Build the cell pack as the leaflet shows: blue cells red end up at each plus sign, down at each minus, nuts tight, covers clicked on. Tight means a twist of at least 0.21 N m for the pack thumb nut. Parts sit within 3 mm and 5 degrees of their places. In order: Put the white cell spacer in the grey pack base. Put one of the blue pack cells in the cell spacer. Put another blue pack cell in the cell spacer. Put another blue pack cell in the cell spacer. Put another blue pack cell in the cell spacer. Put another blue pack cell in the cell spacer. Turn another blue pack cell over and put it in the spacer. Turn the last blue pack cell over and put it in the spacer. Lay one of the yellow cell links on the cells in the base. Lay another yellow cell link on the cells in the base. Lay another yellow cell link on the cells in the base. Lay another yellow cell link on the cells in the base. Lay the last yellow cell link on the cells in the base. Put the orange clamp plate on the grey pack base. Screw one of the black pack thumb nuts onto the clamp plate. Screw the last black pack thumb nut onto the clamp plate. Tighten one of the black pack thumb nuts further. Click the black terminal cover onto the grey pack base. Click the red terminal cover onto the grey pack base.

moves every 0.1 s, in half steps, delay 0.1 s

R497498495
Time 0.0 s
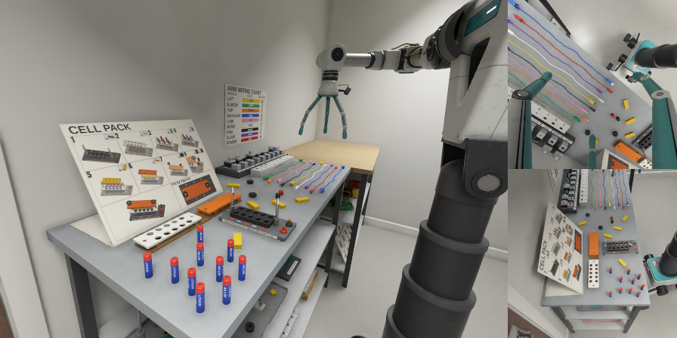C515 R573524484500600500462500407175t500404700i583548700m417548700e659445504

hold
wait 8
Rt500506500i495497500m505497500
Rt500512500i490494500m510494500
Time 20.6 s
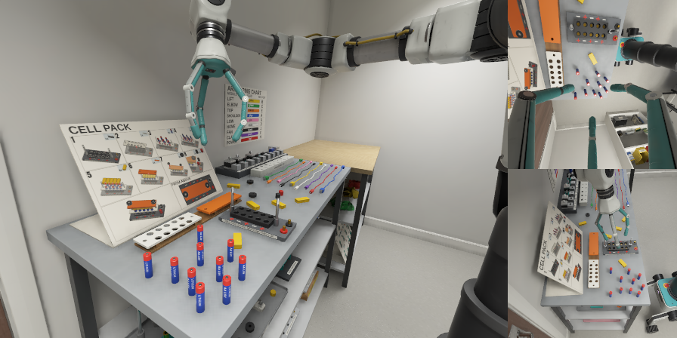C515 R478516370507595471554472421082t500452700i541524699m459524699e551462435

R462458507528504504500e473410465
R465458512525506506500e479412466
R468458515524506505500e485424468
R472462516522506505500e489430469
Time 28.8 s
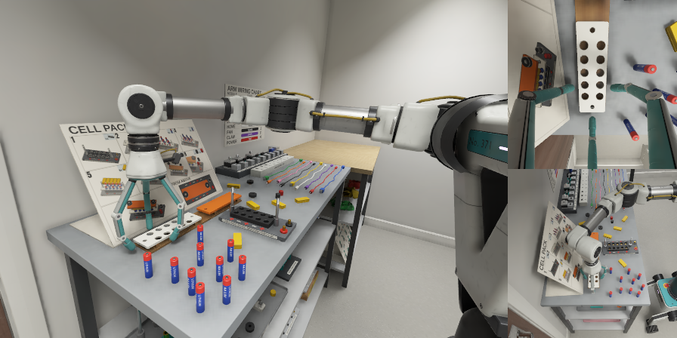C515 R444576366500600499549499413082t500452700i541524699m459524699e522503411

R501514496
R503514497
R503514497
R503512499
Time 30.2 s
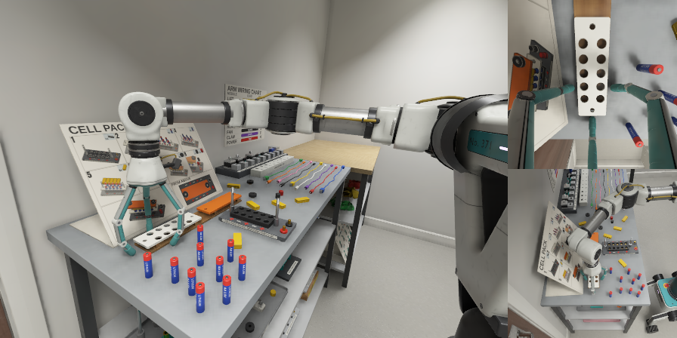C515 R444579365500600500549500413082t500453699i541524699m459524699e521505411

Rt500500501
hold
hold
hold
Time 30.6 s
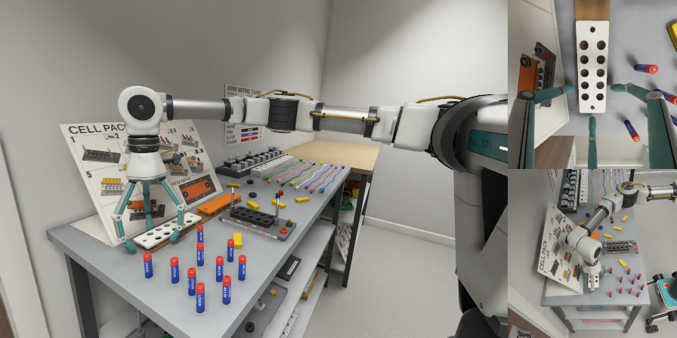C515 R444576366500600499549499413082t500452700i541524699m459524699e522503411

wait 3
Rt500505500i496497500m504497500
hold
Rt500505500i496497500m504497500
Rt500505500i496498500m504498500
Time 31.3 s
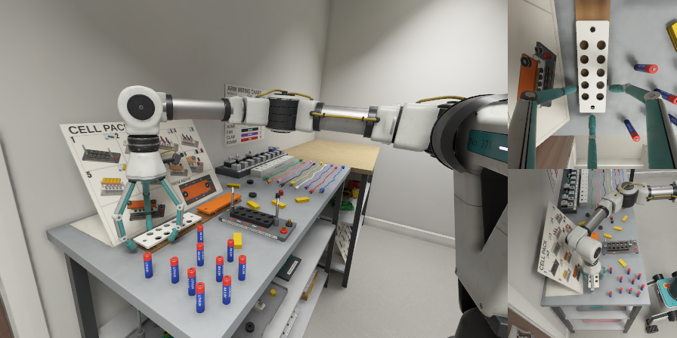C515 R444576366500600499549499413073t500458700i538521699m463521699e522503411

Rt500505500i496498500m504498500
Rt500506500i496498500m504498500
Rt500506500i496498500m504498500
Rt500506500i496498500m504498500
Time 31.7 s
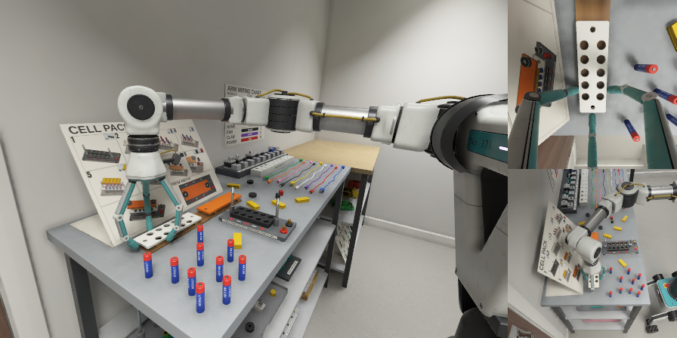C515 R444576366500600499549499413062t500464700i533520700m467519700e522503411

Rt500500499i500499500m504498500
Ri500499500m501500500
Rt500507499i493495499m506496499
Rt500514498i485492497m512493497
Rt500517496i480489495m517490495
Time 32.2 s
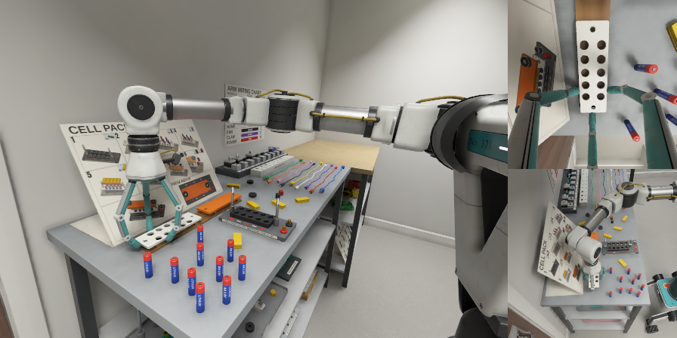C515 R444576366500600499549499413058t500466699i533520700m470517699e522503411

Rt500515497i481487495
Ri483485495m514491496
hold
Ri483484495m514492497
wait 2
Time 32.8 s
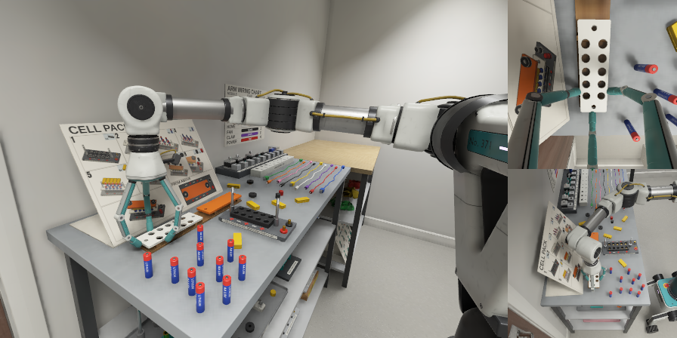C515 R444576366500600500549499413055t500468699i532520699m473516699e522503411

R505480497500498500500i484485496m513492497
R511462499500492500500
R535444502500476500500
R562438509500456500500
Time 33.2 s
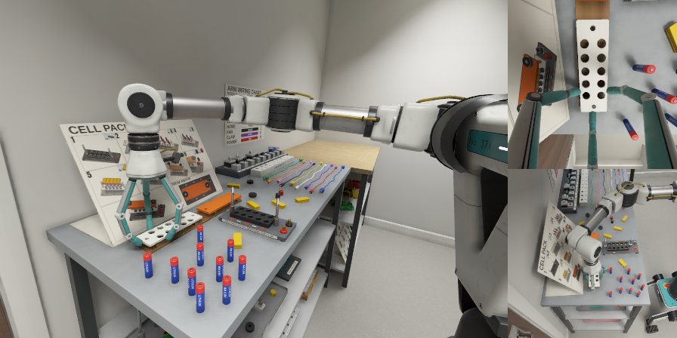C515 R445574366500600499550499413055t500467699i532520699m473516699e522502411

R590440513500438500500
R606446516500424500500
R616452517501418498500
R618458518501414498500
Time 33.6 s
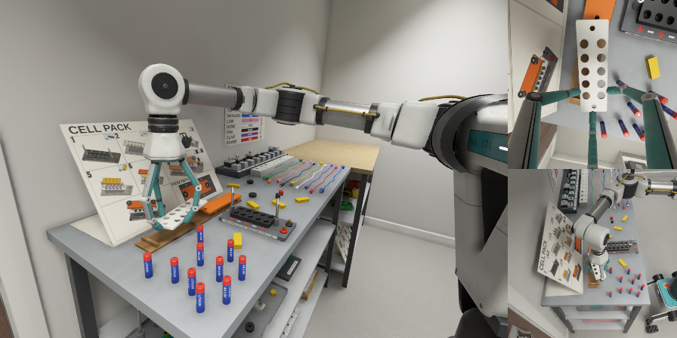C515 R456565367499600499573500431055t500467699i532519699m473516699e528498421

R618460518501414498500
R618462518501414498500
R621466516501416498500i483485495m512492497
R619468516501416498500
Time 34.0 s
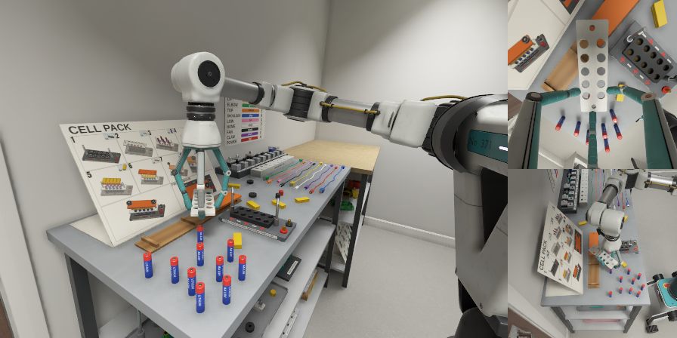C515 R475558371500600500596500472055t500467699i532519699m473516699e538496433

R619472516501416498500
R616472517501416498500
R609478515501422498500
R594484514503432499500e555500538
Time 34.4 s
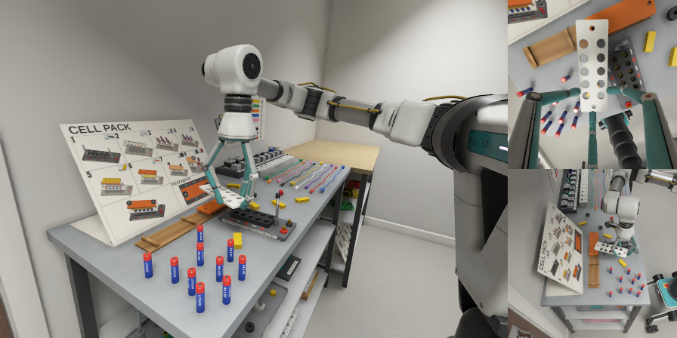C515 R496553374499600500597501525055t500467699i532519699m473516699e551495444

R570494509501450496500t501514497i484485495m511492497e540504527
R545502503501466498500e530504520
R523504499501482498500
R511502499t501514497m510493498
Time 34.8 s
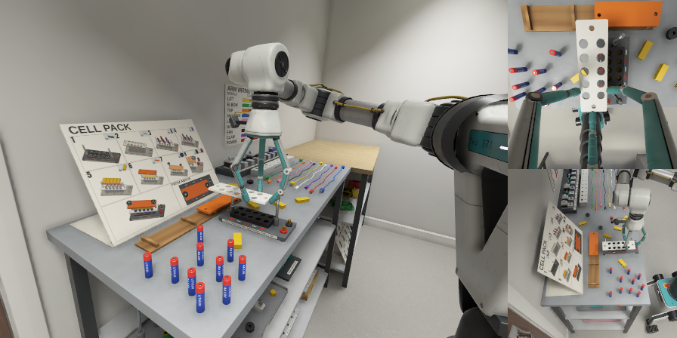C515 R507553376500600500586500551055t500467699i533519699m473516699e557496447

R505500497
hold
hold
hold
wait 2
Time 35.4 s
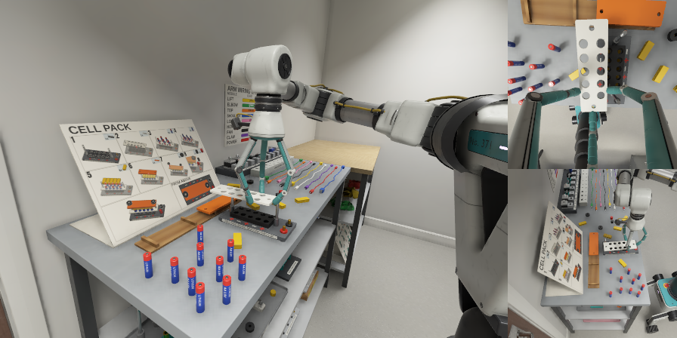C515 R508553376500600500585499552055t500467699i533519699m473516699e557496447

R510500514t501514497m509493498
R520502529499502502500
R531504549497504503500
R538504560497504503500
R535504557497504503500
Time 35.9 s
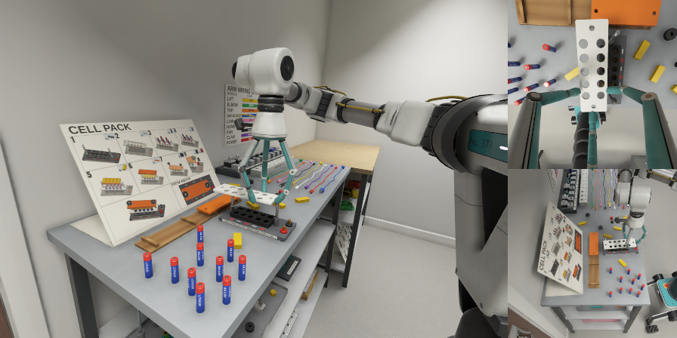C515 R511554381500600499586501551055t500467699i532519699m473516699e565497452

R528504544
R517502526
R509500511
hold
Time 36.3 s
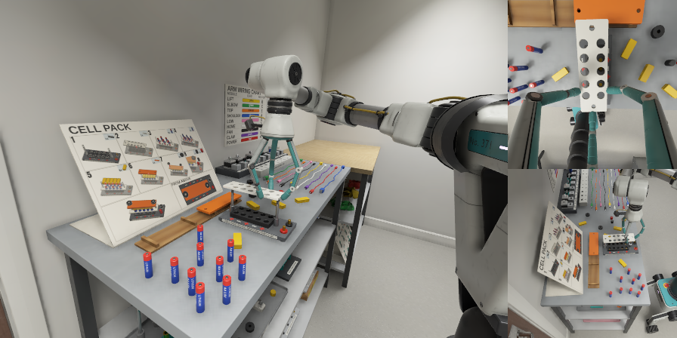C515 R515555388498600498587503550055t500467699i532519699m473516699e572499456

Rt501514497i484484495m508493498
hold
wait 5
R503500499499500502500
R503504499
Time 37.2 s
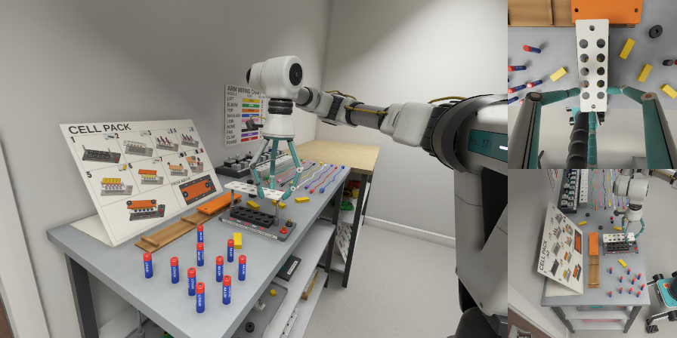C515 R515555389499600498587502550055t500467699i532519699m473516699e573499456

R503508499
R501510496
R501510496
R501510496
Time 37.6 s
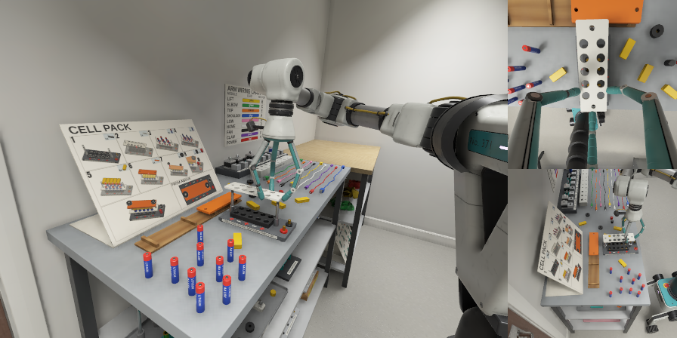C515 R515556389498600498587503550055t500467699i532519699m473516699e573500456

R501510496
R501508498
hold
hold
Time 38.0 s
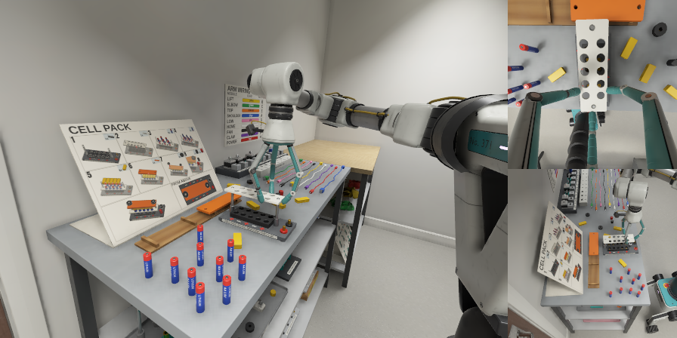C515 R515558389498600498587503550055t500467699i532519699m473516699e573501456

hold
R501514496
R501532496
R501548496
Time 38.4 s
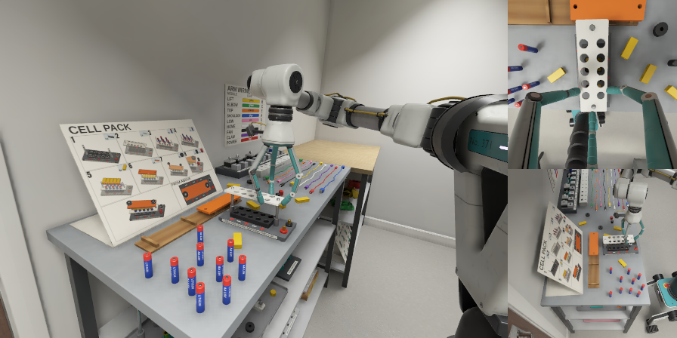C515 R515560389498600498587503550055t500467699i532519699m473516699e574502456

R501554496
R501550498e513520506
R501542496e513516506
R501528498e513510506
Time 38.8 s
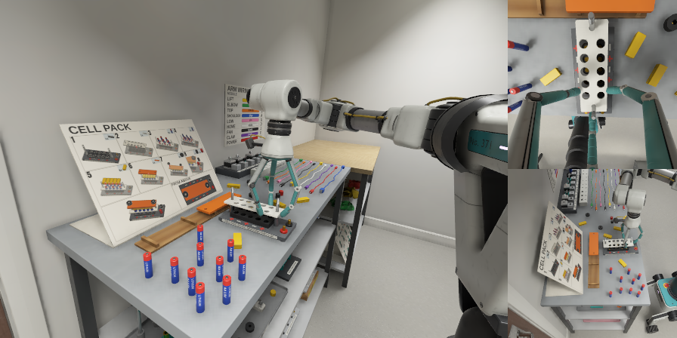C515 R515569389498600498587503550055t500467699i532519699m473516699e574505457

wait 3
R501498496
hold
Rt500507499i492491498m504497499
Rt500499500i500500501m500500501
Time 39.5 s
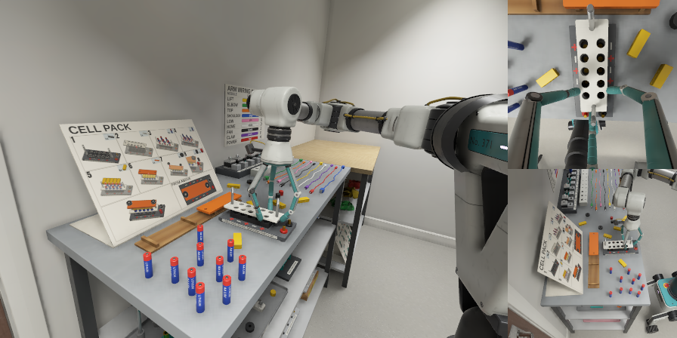C515 R515571389498600498587503550056t500466699i533519699m473516699e574506457

Ri501500500m499500500
Rt500499500i501501500m499501500
Rt500498500i501501500m498501500
Rt500498500i502501500m497501500
Rt500492500i506503500m492504500
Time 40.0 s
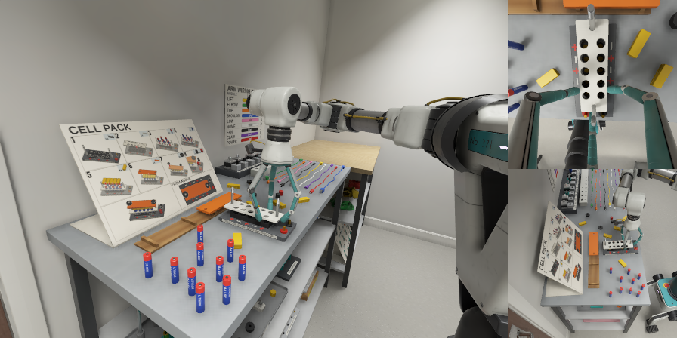C515 R515571389498600498587503550061t500464699i535521700m471517699e574506457

Rt500493500i505502500
Ri502501500m495503500
Ri498499500
hold
hold
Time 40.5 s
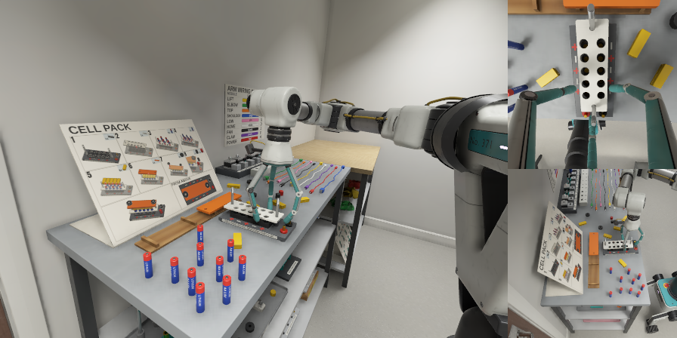C515 R515571389498600498587503550074t500457699i538522700m463521699e574506457

R501490498
R501482498
R501472498
R503468497
R501474496
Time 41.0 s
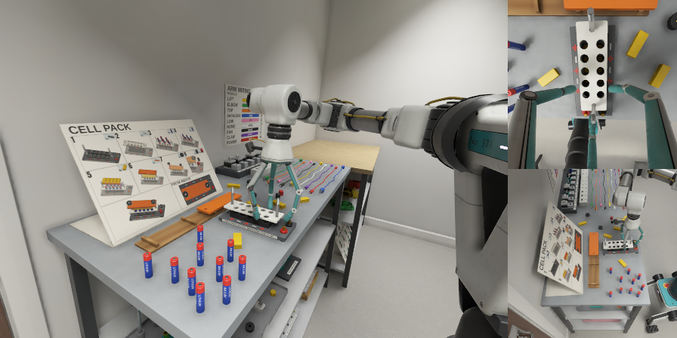C515 R515568389498600498587503550074t500457699i538522700m463521699e574504457

hold
R501492498
hold
hold
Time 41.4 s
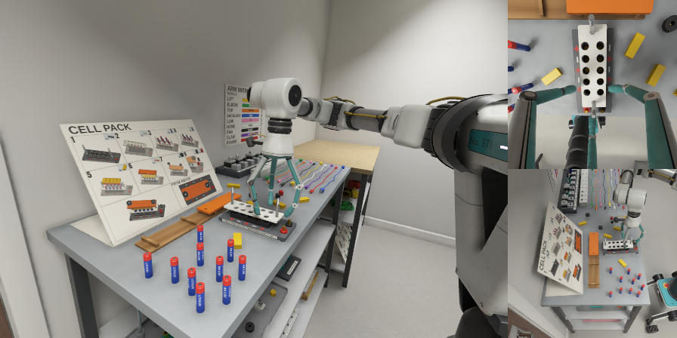C515 R515566389498600498587503550074t500457699i538522700m463521699e574504457

hold
R492494485t500505500i495497500m505497500
R482490469t500511500i490494500m510494500
R468486448t500512500i489494500m510494500
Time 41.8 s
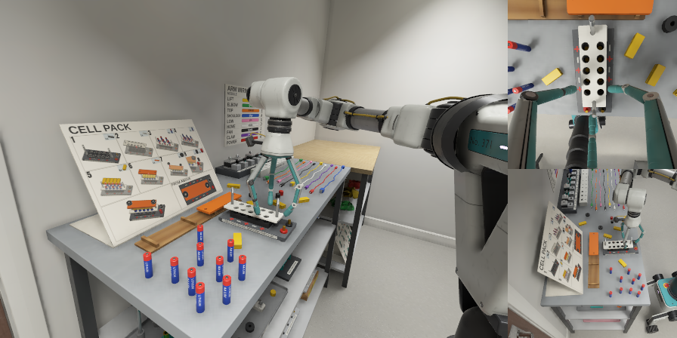C515 R515566388498600498587503550067t500460699i535520700m466520699e574504456

R457482430501498498500t500512500i489494500m510494500
R448478417t500512500i489494500m510494500
R442476409501498498500t500502500i498499499m501500500e401480442
R437476405503498499500t500505499i492495498m507496499
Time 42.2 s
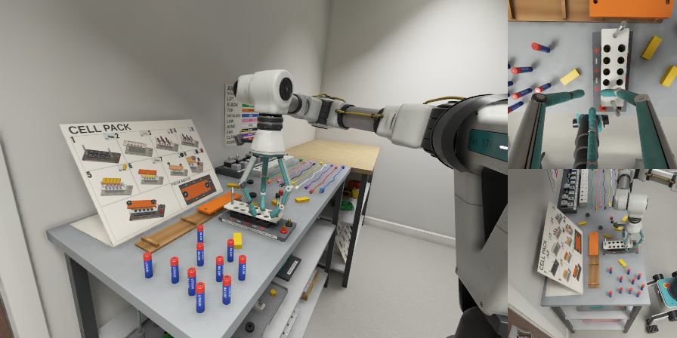C515 R508563378499600498586502551034t500477699i520512700m479512699e562502451

R438478403t500503500i497498500m502499500
R439482406t500504500m504498500
R444486411t500502500i498499500m503498500
R454496425500500500500t500508497i489493496m512493496
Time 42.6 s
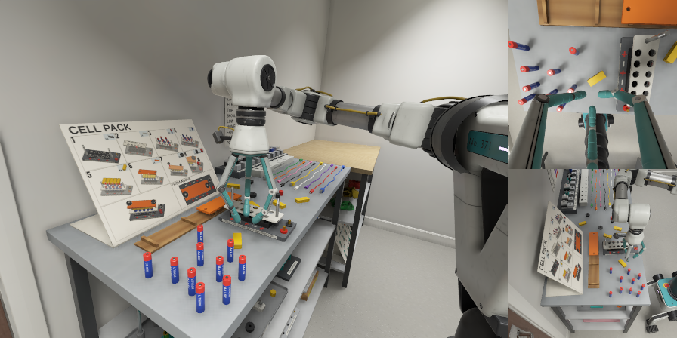C515 R498560363500600499586501551028t500480699i517510699m482510699e545499440

R464504441t500501500i498499500m501499500
R478514462500498500500t500505499i493496498m506497498
R489518480t500497502i506503502m494503502
R496516492
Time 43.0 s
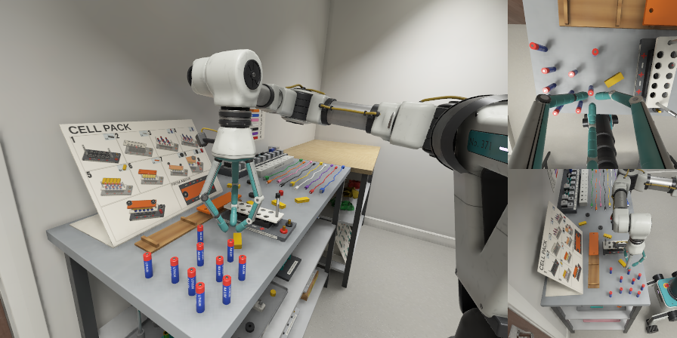C515 R492561354500600499586500552013t500485698i510506697m489506697e536498431

Rm495503502
hold
hold
hold
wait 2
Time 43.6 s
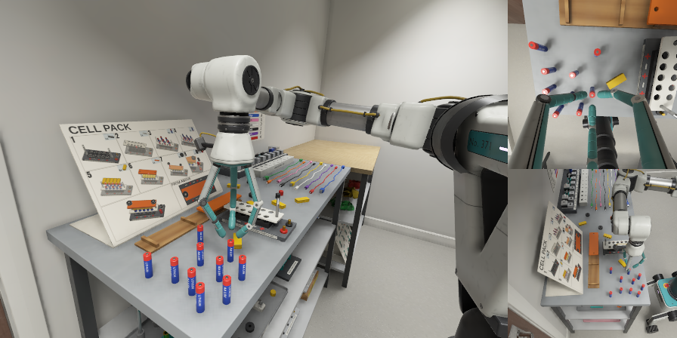C515 R491563354500600499585500552024t500482700i516509699m484509699e535500430

hold
R501512496503500499500
R501526496
R501536496
R501534498
R501524498
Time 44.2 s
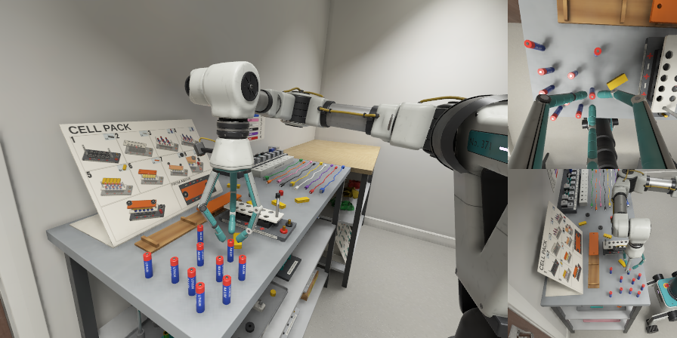C515 R491566354501600500585499552024t500482700i516509699m484509699e535501430

hold
hold
hold
hold
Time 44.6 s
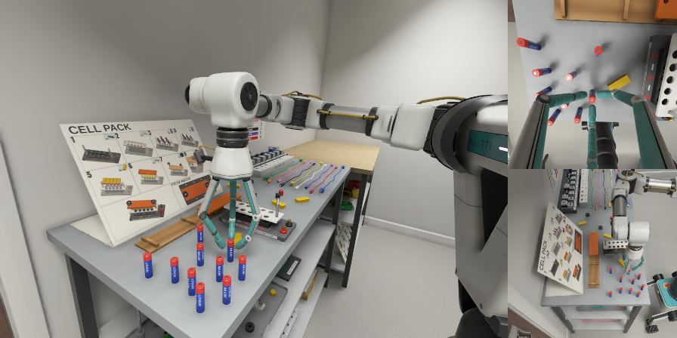C515 R491569354501600500585499552024t500482700i516509699m484509699e535503430

Rt500505500i496498500m504498500
hold
Rt500505500i496498500m504498500
Rt500505500i496498500m504497500
Rt500505500i496498500m504497500
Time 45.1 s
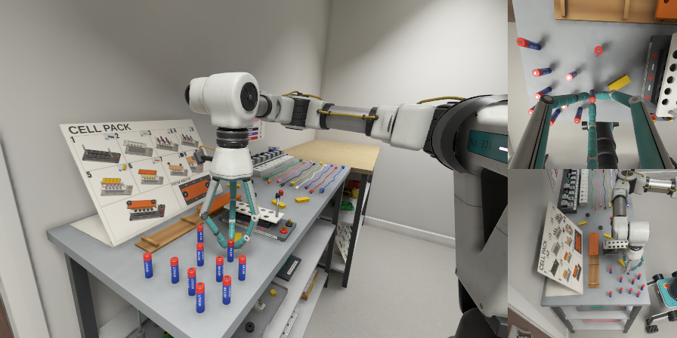C515 R491569354501600500585499552014t500487700i512507699m488507699e535503430

Rt500501500i496498500m500499500
Rt500505498i494497498m506496498
Rt500510496i488493495m513493495
Rt500512495i486492493m516492493
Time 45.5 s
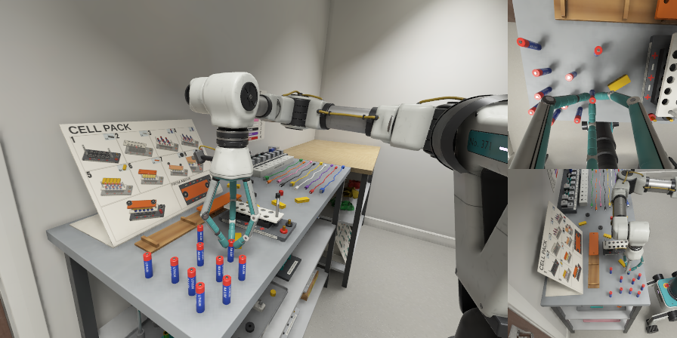C515 R491569354501600500585499552010t500490699i510506700m489506700e535503430

Ri487491494
Ri486491494m516491493
hold
Rt500511496
Ri485491493m516491493
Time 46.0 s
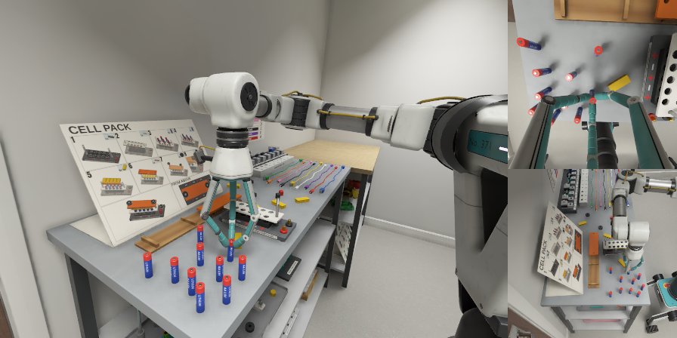C515 R491569354501600500585499552009t500490699i510505699m490506699e535503430

Rt500512496i484491493
Rm517490493
R501494498m517490492
R502478501
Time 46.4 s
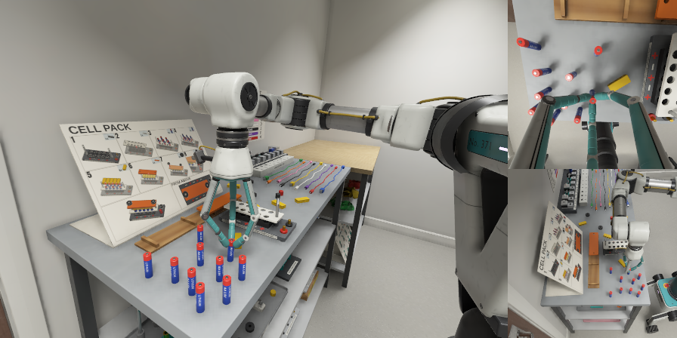C515 R491569354501600500585499552009t500491699i510506699m490506699e535503430

R505458512
R510444543
R517440581
R523448616e585478577
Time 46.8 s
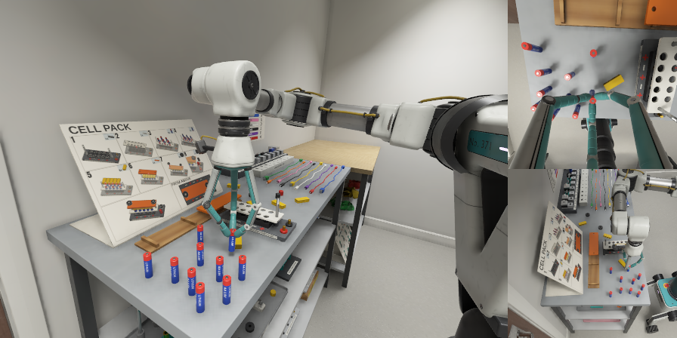C515 R492563357500600500585499552009t500490699i510506699m490506699e536500432

R526458638
R529468649502502501500
R529476651
R527484644502500501500
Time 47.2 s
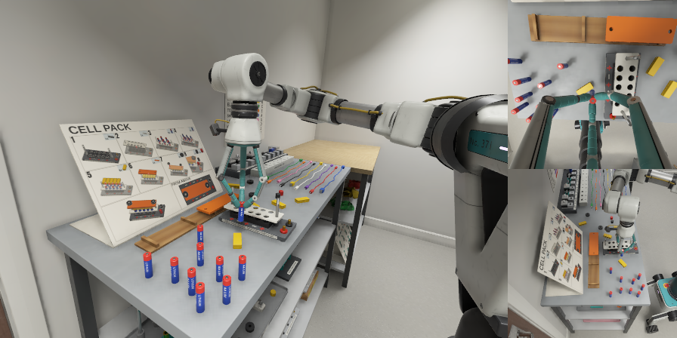C515 R496557379500600500586500552009t500491699i510506699m490506699e551498444

R525490629
R519500594
R513508560
R506508529
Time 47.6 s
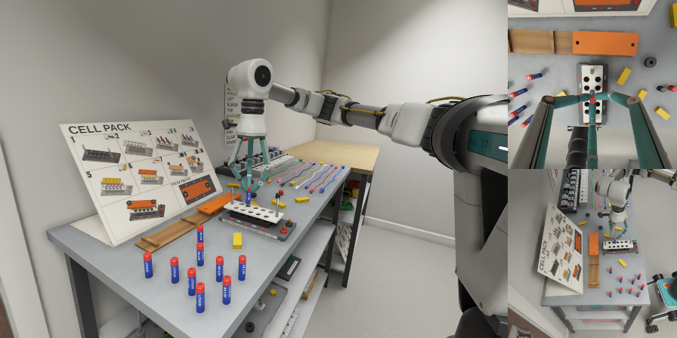C515 R500556399500600500586500552009t500491699i510506699m490506699e567499453

R503506511
hold
hold
hold
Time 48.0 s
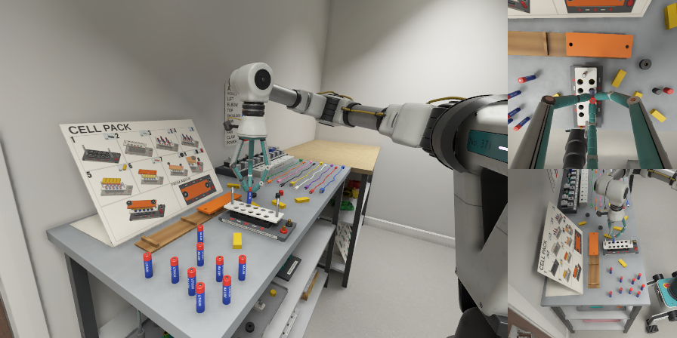C515 R500557402500600501586500552009t500491699i510506699m490506699e569500455

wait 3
R499498496
R497498495501500496500i483491493m518491493
R495500494502500494500
R495500494500500492500
R495502494500500492500
